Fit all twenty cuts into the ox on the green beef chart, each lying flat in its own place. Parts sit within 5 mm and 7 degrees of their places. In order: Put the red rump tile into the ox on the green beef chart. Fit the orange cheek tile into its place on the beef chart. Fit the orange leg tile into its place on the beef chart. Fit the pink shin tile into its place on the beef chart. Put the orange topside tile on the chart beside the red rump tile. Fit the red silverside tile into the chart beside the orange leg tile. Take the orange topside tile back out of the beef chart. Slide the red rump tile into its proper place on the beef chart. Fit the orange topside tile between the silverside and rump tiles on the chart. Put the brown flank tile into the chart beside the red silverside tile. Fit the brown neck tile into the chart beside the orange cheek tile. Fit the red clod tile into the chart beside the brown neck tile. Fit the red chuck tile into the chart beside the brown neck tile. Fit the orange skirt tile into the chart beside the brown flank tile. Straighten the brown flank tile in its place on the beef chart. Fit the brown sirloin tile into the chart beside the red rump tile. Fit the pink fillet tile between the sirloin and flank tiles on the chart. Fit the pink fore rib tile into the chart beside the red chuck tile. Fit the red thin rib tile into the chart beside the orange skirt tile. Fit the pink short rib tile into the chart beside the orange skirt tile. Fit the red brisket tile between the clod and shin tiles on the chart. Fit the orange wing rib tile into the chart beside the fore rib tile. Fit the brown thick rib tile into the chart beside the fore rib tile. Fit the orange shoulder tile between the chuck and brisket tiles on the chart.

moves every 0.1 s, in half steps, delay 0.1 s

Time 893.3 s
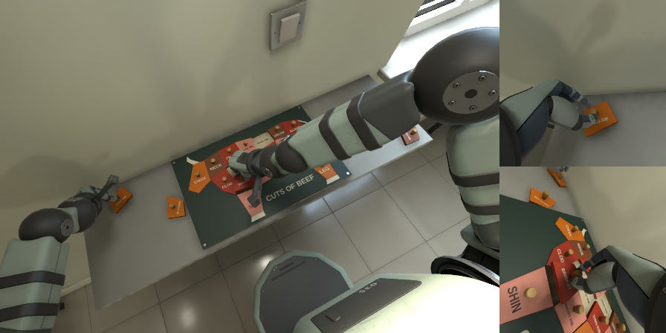C566 R484652311499600499418500557004t513527605i514549606m506537560r491534553e551549295 L389652301512596525591500458014t512479605i513442606m505463562r492466555e419588213

R503514499
hold
hold
hold
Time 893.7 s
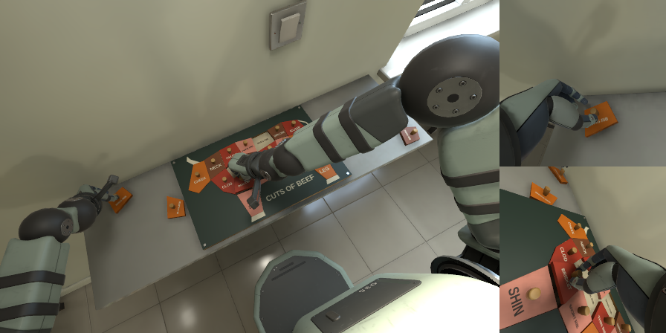C566 R484654311500600499418500558004t513527605i514549606m506537560r491534553e550551295 L389652301512596525591500458014t512479605i513442606m505463562r492466555e419588213

hold
hold
R504498500
hold
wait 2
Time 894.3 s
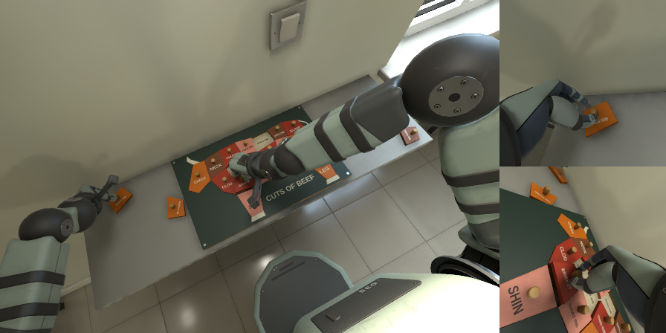C566 R484654311500600499418500558004t513527605i514549606m506537560r491534553e550551296 L389652301512596525591500458014t512479605i513442606m505463562r492466555e419588213

R505500498499500502500 L504500502
R508502497498500504500 L504504502
L504512502
R503502499 L504516502t500497500i500503500
R501504498 L502520501t500494500i500506500
